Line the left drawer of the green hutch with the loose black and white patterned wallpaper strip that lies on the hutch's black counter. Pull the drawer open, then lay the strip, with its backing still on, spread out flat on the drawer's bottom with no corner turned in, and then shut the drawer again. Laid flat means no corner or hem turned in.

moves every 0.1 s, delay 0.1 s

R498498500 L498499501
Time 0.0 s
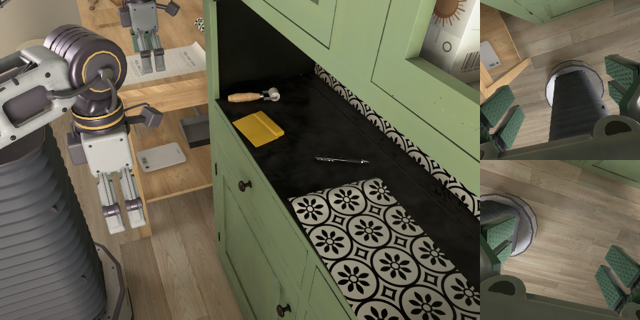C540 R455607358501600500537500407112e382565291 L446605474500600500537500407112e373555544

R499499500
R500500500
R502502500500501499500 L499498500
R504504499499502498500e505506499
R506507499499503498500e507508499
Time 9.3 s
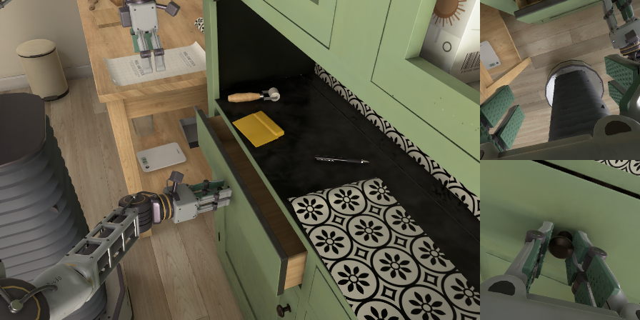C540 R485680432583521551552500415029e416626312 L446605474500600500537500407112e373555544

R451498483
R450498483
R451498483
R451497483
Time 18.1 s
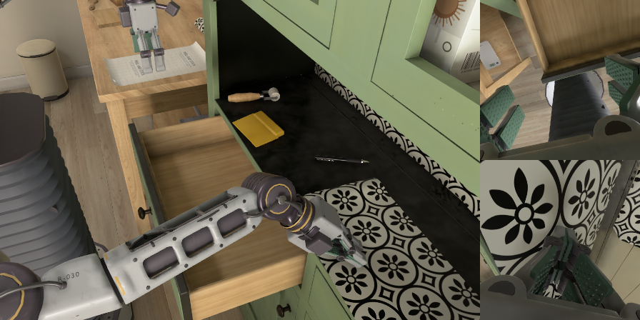C540 R556650365577564500564423499000e422617315 L446605474500600500537500407112e373555544

R478500492
R479500493
R483500494
R489498496
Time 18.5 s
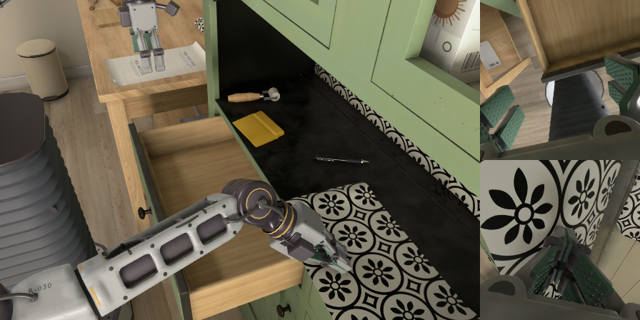C540 R548650362577564500564423500000e418615309 L446605474500600500537500407112e373555544

R493491498
R494483498
R486481494
R474486488
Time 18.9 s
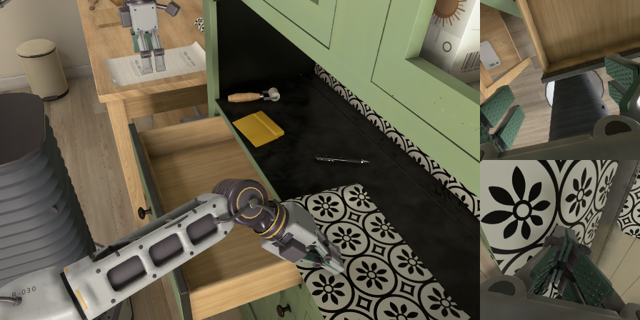C540 R545647360576564500564424500000e416612307 L446605474500600500537500407112e373555544

R464492483
R460496480500500500515
R462501480501500496500
R467505483503500492500
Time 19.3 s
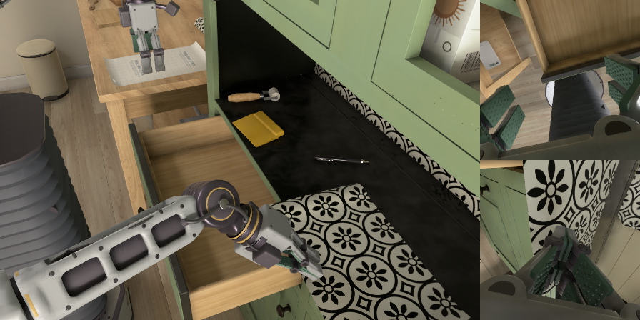C540 R532644353577564499564423500000e405600296 L445605474500600500537500407112e373555544

R472507487504500491500
R482504493503500494500
R493500498
hold
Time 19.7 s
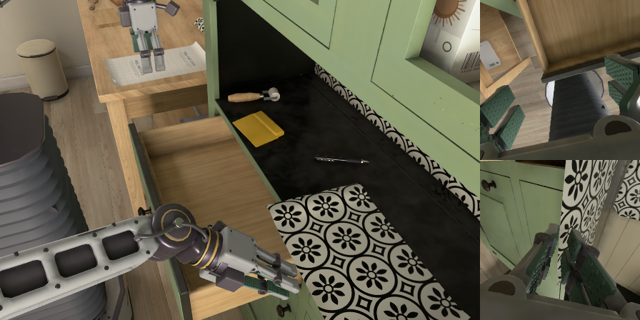C540 R521646348583555502555417496015e395585291 L445605474500600500537500407112e373555544

hold
R498499501500498499500
R498500501500496497506
R499503501500492495500
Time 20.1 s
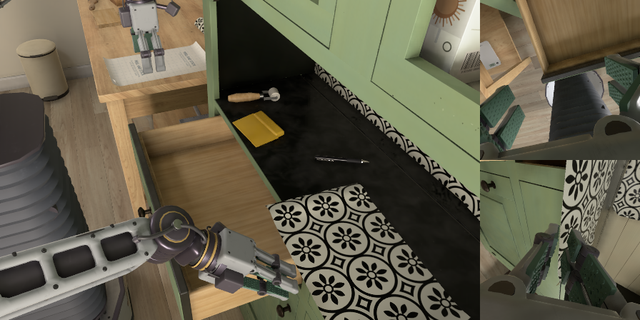C540 R521647348584555503555416497015e394584291 L446605474500600500537500407112e373555544

R499505502499490493515
R499507502499488492500e498504499
R499507503500487491513e497509498
R500506503500488492500
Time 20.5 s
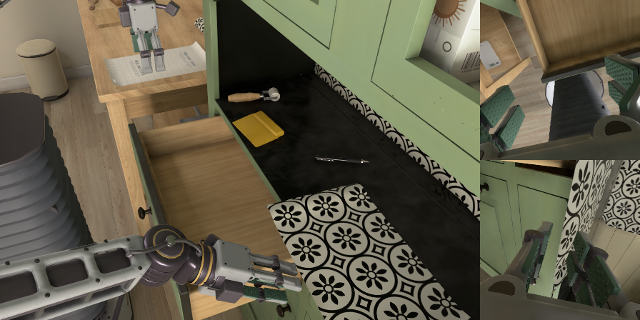C540 R521650348587547514547412504031e393583290 L446605474500600500537500407112e373555544

R500505504500490493506
R505504504499493495500
R511502505499496498500
R518500505500498499500
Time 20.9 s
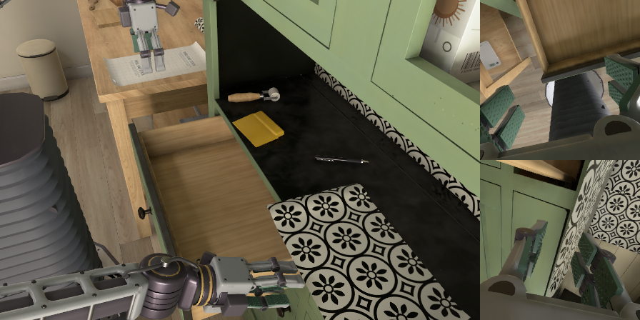C540 R523653350588538527537408511046e393588290 L446605474500600500537500407112e373555544

R522499506
R523498508
R521498507
R516498505
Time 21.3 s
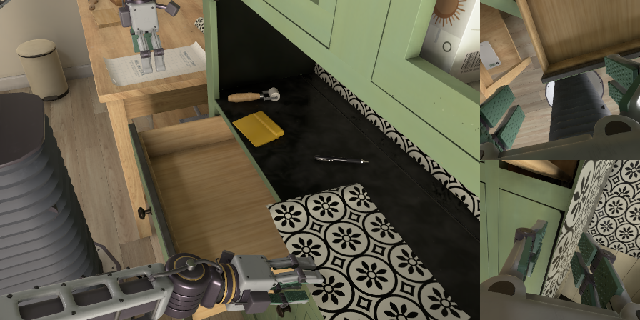C540 R532653352588538529536407511046e398593292 L446605474500600500537500407112e373555544

R511497504
hold
R500498501
hold
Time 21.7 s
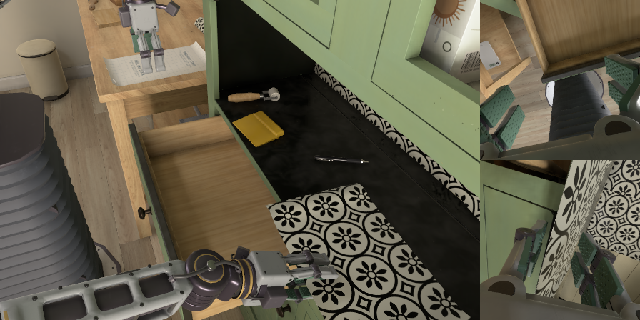C540 R537653354588538529536407511046e402597294 L446605474500600500537500407112e373555544

hold
R498498500500500500460
R498498500500500500460
R499498500500500500460
R499499501500500500469
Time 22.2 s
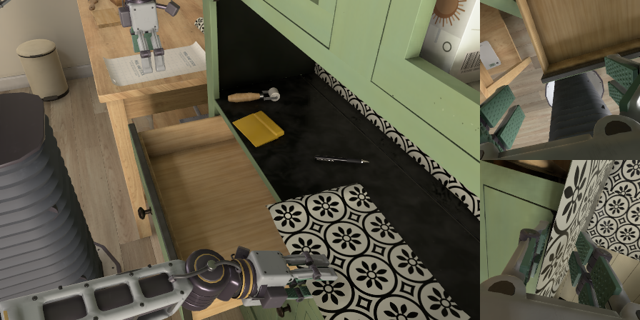C540 R537653354588538529536407511031e402597294 L446605474500600500537500407112e373555544

hold
hold
R498497500499500501500
R497493500498501502500
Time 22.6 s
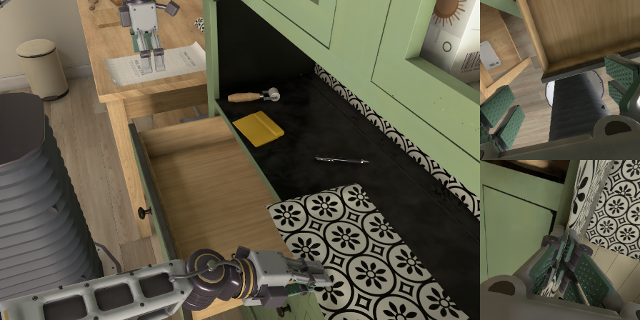C540 R537653354588538529536407511002e402597294 L446605474500600500537500407112e373555544

R496489501498501504500
R495486502498500506500
R494485502497499506500
R494485502497499506500
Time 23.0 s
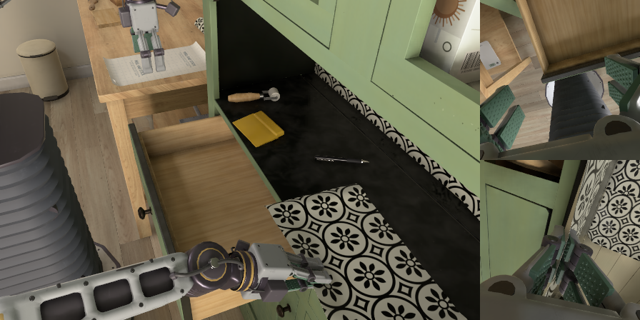C540 R537650354586544527542410513002e401596294 L446605474500600500537500407112e373555544

R495485502498500507500
R493479503497500509500
R489471507495500513500
R484464511494500515500
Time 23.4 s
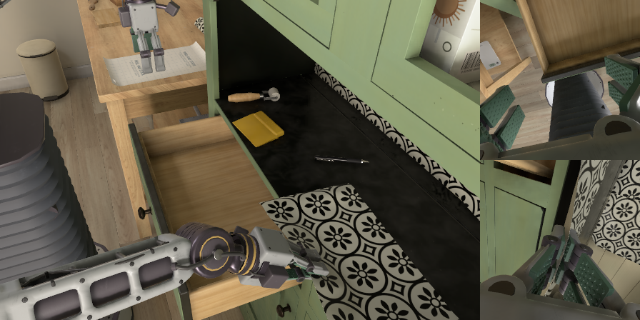C540 R534642355579556524553417518002e401593294 L446605474500600500537500407112e373555544

R481461515493500517500
R479462516493500517500
R478460519494500517500
R476461521495500515500
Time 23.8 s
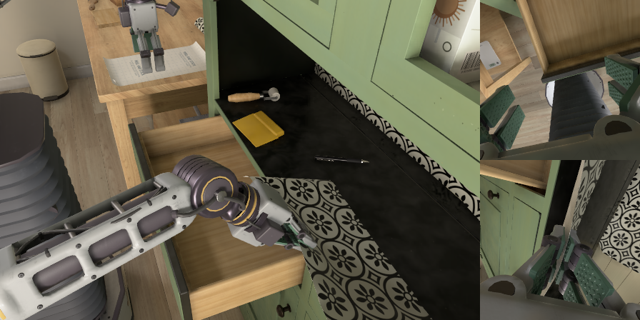C540 R527629360566573519569431524002e404594295 L446605474500600500537500407112e373555544

R473464525496499513500
R469466529497498511500
R468469532497499510500
R469473535498499508500
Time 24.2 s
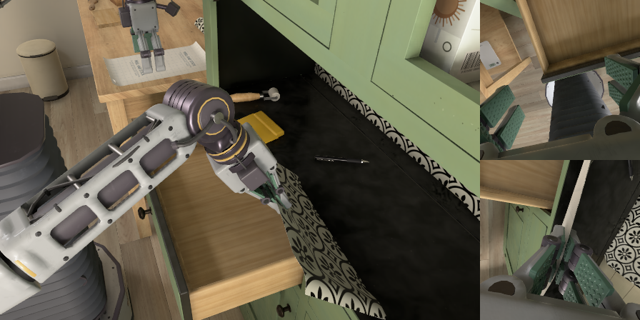C540 R515614370550585516580447530002e412595301 L446605474500600500537500407112e373555544

R471479539499499506500e522502518
R475487542500499504500e521501518
R479496547
R483504551500500501500
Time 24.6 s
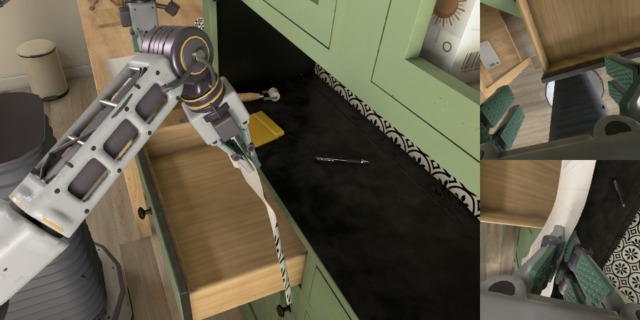C540 R503606385542590515583455532002e420596307 L446605474500600500537500407112e373555544

R485508551
R486514548
R489521545
R493527540501500499500
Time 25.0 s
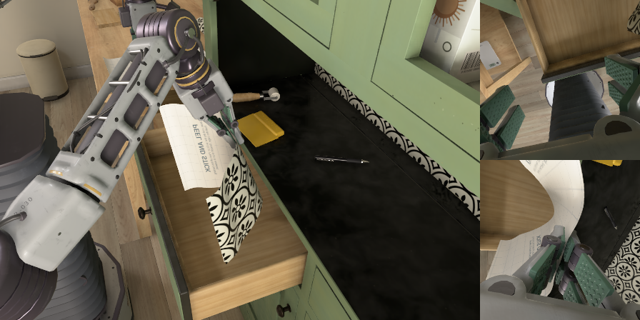C540 R496611409541590515584457532002e431601320 L446605474500600500537500407112e373555544

R496531535
R497529528
R498522520500500499500
R498511512
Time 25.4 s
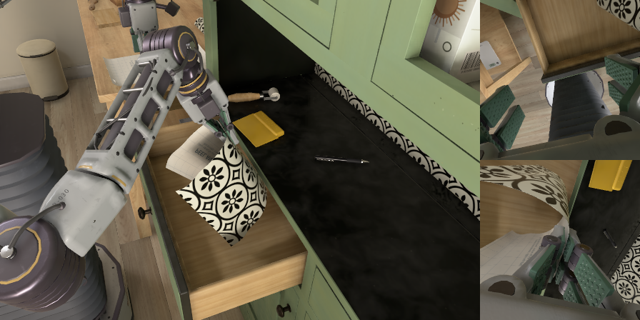C540 R495623421541590515584456532002e434605326 L446605474500600500537500407112e373555544

R498504505
hold
hold
R499502501
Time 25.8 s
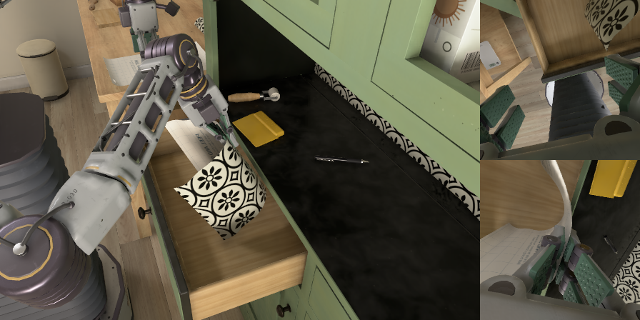C540 R495627424542589515583455532002e435607327 L446605474500600500537500407112e373555544

R499507502500500499500
R497514503e498502497
R494519504501500499500
R488519504501500498500
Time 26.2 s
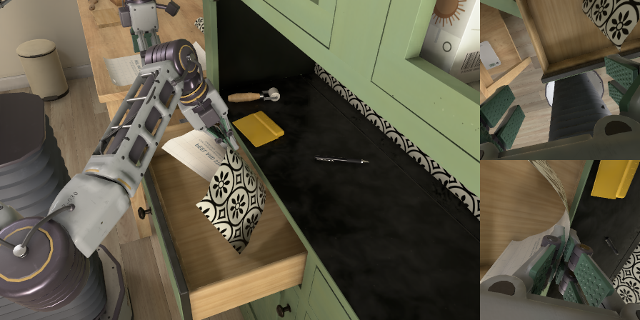C540 R495630425543589515583454532002e434607327 L446605474500600500537500407112e373555544

R482518503501500498500
R476514502501500498500
R473512502501500498500
R472511501501500498500
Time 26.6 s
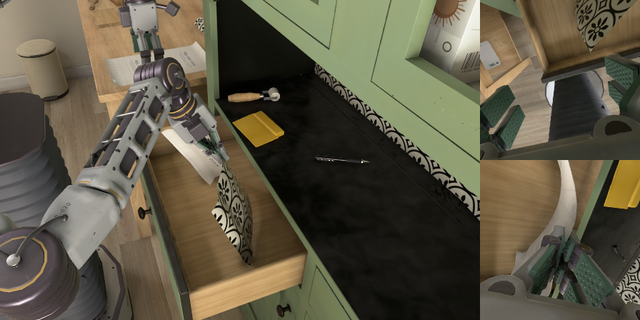C540 R488639426545588517582452531002e432609323 L446605474500600500537500407112e373555544

R471511501501500498500
R471512500501500497500
R472512499501499496500
R475512499501499496500
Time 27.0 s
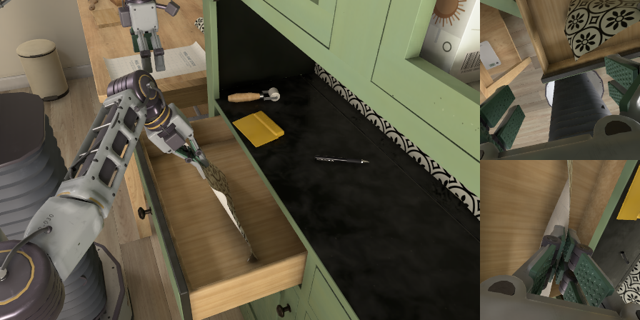C540 R477644426549585518580448530002e428611319 L446605474500600500537500407112e373555544

R480512500502500496500
R488515501502500495500
R496517502502500495500
R502519503502500495500
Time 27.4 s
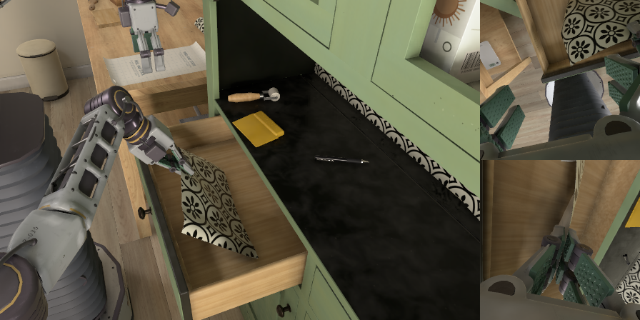C540 R469652426555581521575441529002e424613315 L446605474500600500537500407112e373555544

R506520504502500495500
R508520505501500496500
R509519504
R509518504
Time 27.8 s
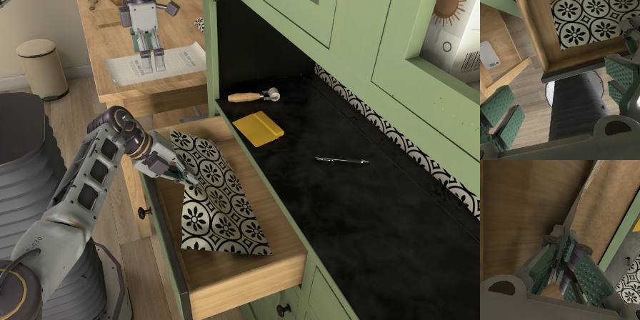C540 R472661427560577522572436528002e423617316 L446605474500600500537500407112e373555544

R509515504
R506511504
R503507502
R501503501
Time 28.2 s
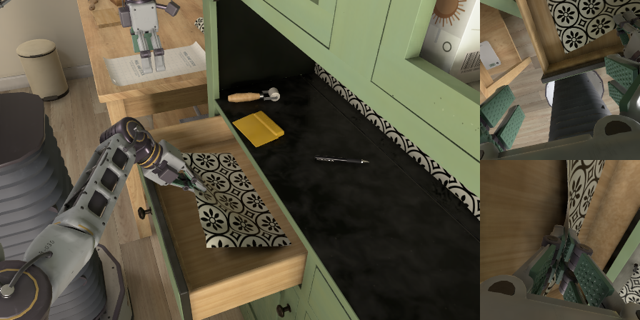C540 R475667429560577522572436528002e424619317 L446605474500600500537500407112e373555544

hold
hold
hold
hold
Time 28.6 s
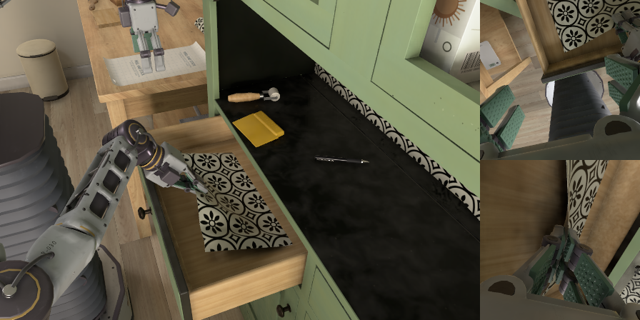C540 R476668429560577522572436528002e424620318 L446605474500600500537500407112e373555544

hold
hold
R499498500500500500528
hold
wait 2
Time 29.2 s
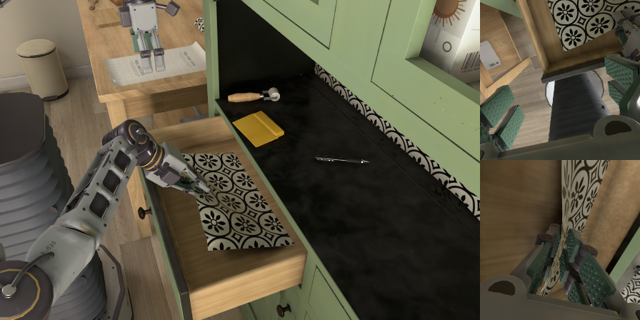C540 R476668429560577522572436528029e424620318 L446605474500600500537500407112e373555544

hold
R498500500499500501500
R497501500499500504505
R495504500498500508500
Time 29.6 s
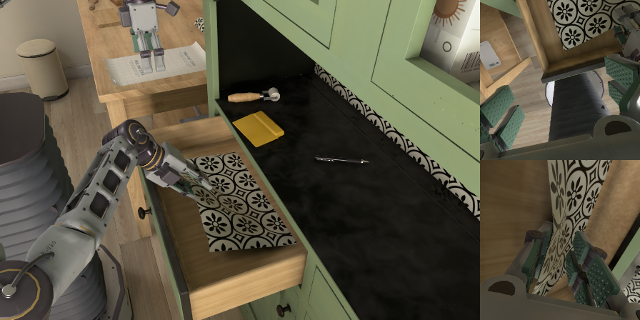C540 R476668429559578522573437528030e424620318 L446605474500600500537500407112e373555544

R494507499496499511512e507497507
R492510498494499514500
R492510497494499516503
R490509497494500517500
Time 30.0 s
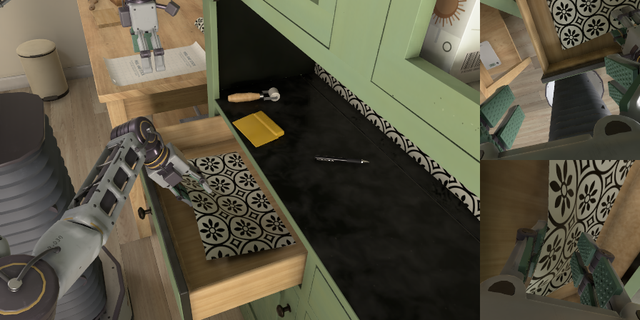C540 R474672428547587518581450532043e426619320 L446605474500600500537500407112e373555544

R489507497494500517500
R488505496494500516500
R489501496494500515500
R490493497495500512500
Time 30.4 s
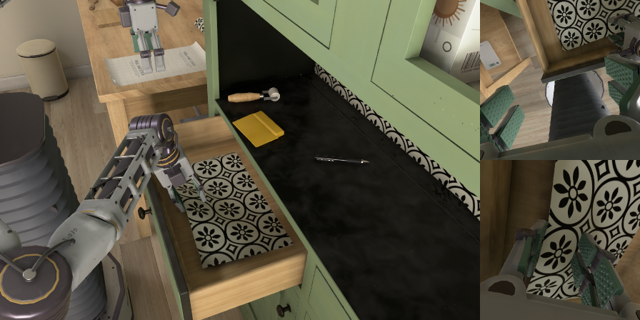C540 R470676426524597510590474535045e429620324 L446605474500600500537500407112e373555544

R493484499497500508500
R494475499498500504500
R494466498
R492460497500500499500
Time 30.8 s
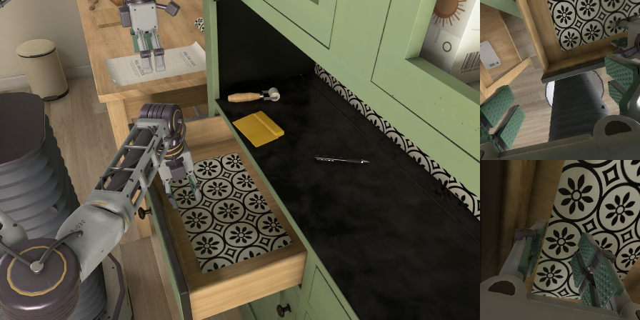C540 R466668425511599505592488536045e431617327 L446605474500600500537500407112e373555544

R490458497
R491464497500500499500
R493474498
R496485499
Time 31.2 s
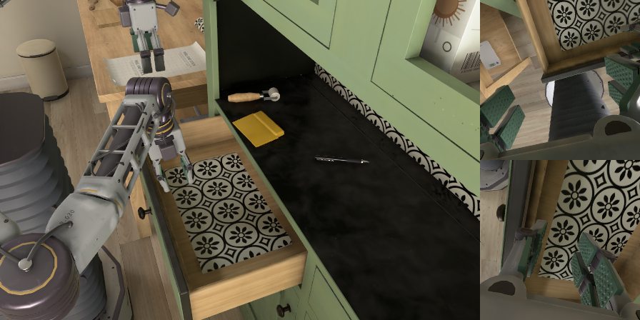C540 R463654424513599505592486536045e432614325 L446605474500600500537500407112e373555544

hold
hold
hold
R497498500
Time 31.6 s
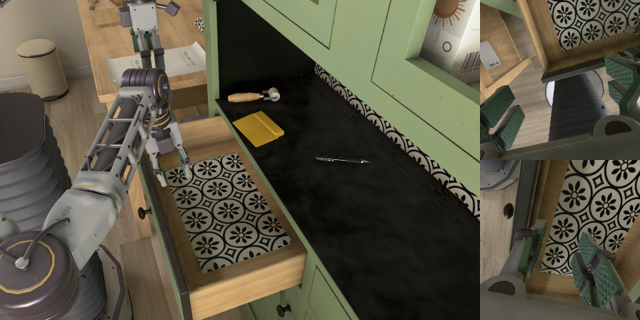C540 R462651424512599505592487536045e432613325 L446605474500600500537500407112e373555544

R491498498
R482498494499500502485
R468497489499500504500e493495487
R458498485499500504466e490493484
